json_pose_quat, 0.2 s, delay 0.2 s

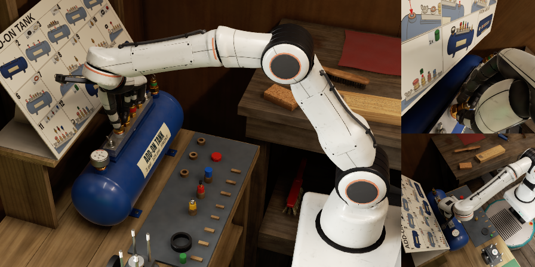R 702 -119 268, 0 -1 -100, 12 -99 1, 9, tips 20 51 176, 33 79 178, 8 83 178, -14 61 80, -31 60 72. Base. Camera 187 1088 1263, 18 -76 -63, -97 -24 1
{"arm": {"position": [0.702, -0.119, 0.268], "rotation": [0.004, 0.998, 0.058, -0.001], "gripper": 0.009, "thumb": [0.020, 0.051, 0.176], "index": [0.033, 0.079, 0.178], "middle": [0.008, 0.083, 0.178], "ring": [-0.014, 0.061, 0.080], "little": [-0.031, 0.060, 0.072]}, "base": [0.000, 0.000, 0.000]}

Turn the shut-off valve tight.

{"arm": {"rotation": [0.000, 0.998, 0.058, -0.002], "gripper": 0.010, "thumb": [0.020, 0.049, 0.177], "index": [0.033, 0.080, 0.178], "middle": [0.009, 0.084, 0.178], "ring": [-0.014, 0.061, 0.079]}}
